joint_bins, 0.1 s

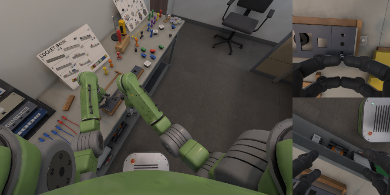R joints -39 -7 56 58 128 137 -13, 421 76 115, 0 0 -100, -100 -1 0, 71, tips 18 -44 147, 18 44 146, -18 44 146, -18 -44 146. L joints 12 -18 63 54 43 -124 4, 474 279 69, 0 0 -100, -89 46 0, 3, tips 18 10 131, 18 -8 131, -18 -7 130, -18 6 130. Torso joints 752. Base. Camera 99 0 801, 49 -1 -87, -2 -100 0

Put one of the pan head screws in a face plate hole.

128 128 128 128 128 128 128 146 128 128 128 128 128 128 128 128 128 128 128 128 128 127 128 128 128 128 128 0 128 128 128 128 128 128 128 128 128 128 128 128 128 128 128 128
